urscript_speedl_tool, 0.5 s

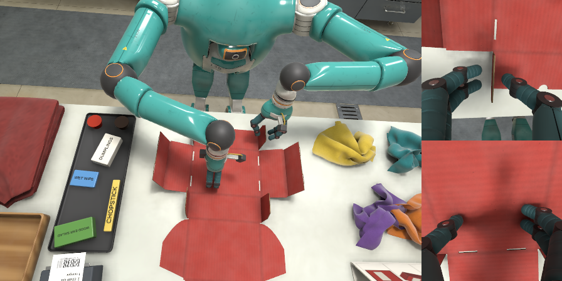R 60 725 248, 1 100 -1, -6 -1 -100, 80, tips 0 -49 145, 12 48 147, -12 48 146. L 228 679 361, -6 98 -17, -100 -6 6, 27, tips 0 22 146, 12 -21 146, -12 -22 146. Base. Camera 742, 6 90 43, 100 -7 0

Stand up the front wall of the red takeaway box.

speedl(in_tool([0.000, 0.000, 0.000, 0.00, 0.00, 0.00]), a=5) # right
rq_move(92) # right
set_thumb([0.000, 0.000, 0.000]) # right
set_index([0.000, 0.000, 0.000]) # right
set_middle([0.000, 0.000, 0.000]) # right
speedl(in_tool([0.000, 0.000, 0.000, 0.00, 0.00, 0.00]), a=5) # left
rq_move(236) # left
set_thumb([0.000, -0.017, 0.000]) # left
set_index([0.000, 0.016, 0.000]) # left
set_middle([0.000, 0.015, 0.000]) # left
set_base([0.000, 0.000, 0.000])
